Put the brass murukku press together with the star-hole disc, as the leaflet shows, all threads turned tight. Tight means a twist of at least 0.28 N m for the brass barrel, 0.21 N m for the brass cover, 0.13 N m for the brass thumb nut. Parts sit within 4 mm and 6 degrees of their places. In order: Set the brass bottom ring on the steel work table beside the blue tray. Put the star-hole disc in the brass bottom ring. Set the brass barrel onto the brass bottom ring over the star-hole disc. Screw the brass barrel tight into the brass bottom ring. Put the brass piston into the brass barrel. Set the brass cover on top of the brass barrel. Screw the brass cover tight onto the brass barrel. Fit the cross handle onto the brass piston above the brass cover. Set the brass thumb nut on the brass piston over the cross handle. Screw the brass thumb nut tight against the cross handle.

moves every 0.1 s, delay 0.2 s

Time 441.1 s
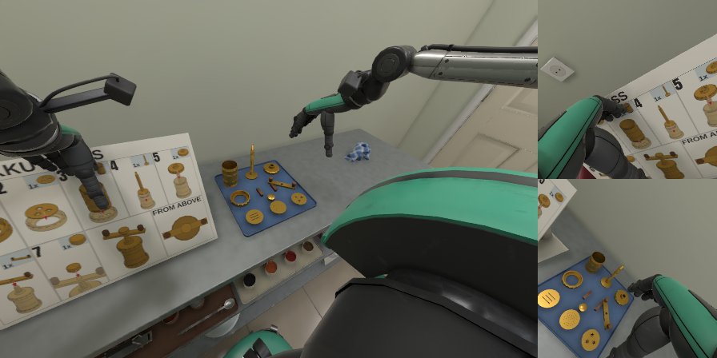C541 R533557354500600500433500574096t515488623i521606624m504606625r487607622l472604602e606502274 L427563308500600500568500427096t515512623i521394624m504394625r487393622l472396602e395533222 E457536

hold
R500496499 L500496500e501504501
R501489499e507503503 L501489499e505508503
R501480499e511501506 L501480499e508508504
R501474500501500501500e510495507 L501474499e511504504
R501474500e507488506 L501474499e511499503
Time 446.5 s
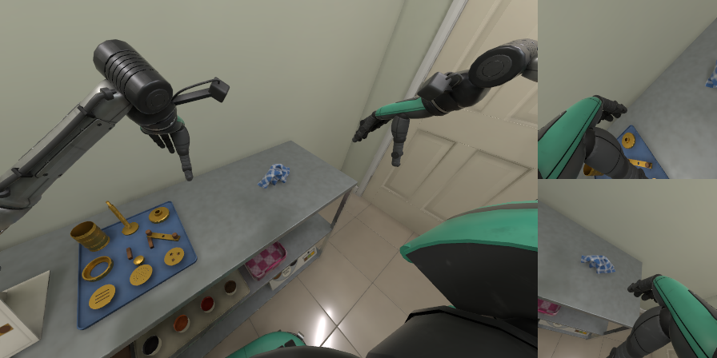C543 R576558339500600500466500594096t515488623i521606624m504606625r487607622l472604602e620511240 L461564338500600501535501406096t515512623i521394624m504394625r487393622l472396602e410556269 E480539

E627519
E599515
E563510
hold
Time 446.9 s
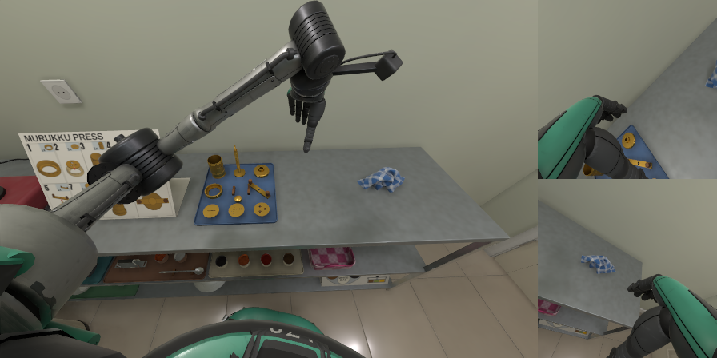C548 R625556278500600500525500597096t515488623i521606624m504606625r487607622l472604602e606509172 L529562342500600501476501403096t515512623i521394624m504394625r487393622l472396602e448554313 E514544

hold
hold
hold
hold
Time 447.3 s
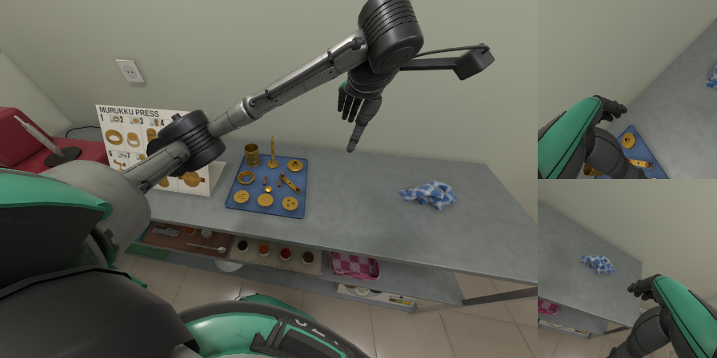C549 R632555258500600500540500592096t515488623i521606624m504606625r487607622l472604602e596509156 L547561336500600501461501408096t515512623i521394624m504394625r487393622l472396602e462553320 E523546

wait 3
Li501500500m501500500r500516501l500505503
Li502500500r500544492l502529507
Li502500500m502500500r502562465l506558492
Lr503547448l507558463
Lr502521458l504532454
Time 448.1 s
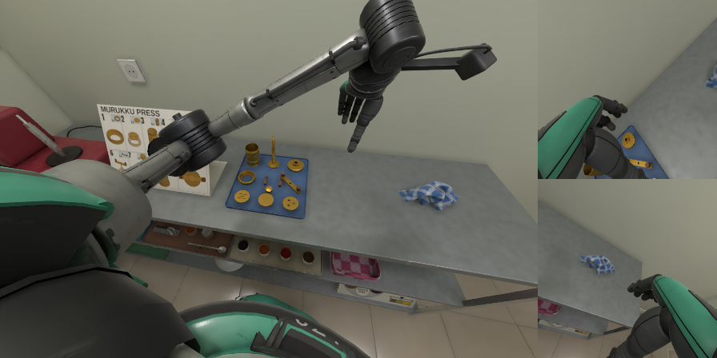C549 R632555257500600500540500592096t515488623i521606624m504606625r487607622l472604602e596509155 L547561336500600501461501408096t515512623i522395624m505394625r487426619l473415609e462553320 E523546

Ll501507467
Ll500500489
Lr500499496l501500495
Ll501500498
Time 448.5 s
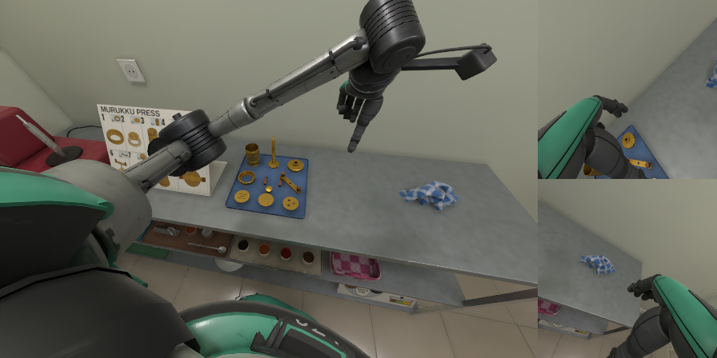C549 R632555257500600500540500592096t515488623i521606624m504606625r487607622l472604602e596509155 L547561336500600501461501408096t515512623i523394624m506394625r490461570l478461563e462553320 E523546

Ri501500500m501500500r500484501l500495502 Lr500500498
Ri502500500r500456492l502471507 Lr500500499
Ri502500500m502500500r502438465l506442491
Rr503453448l507442463
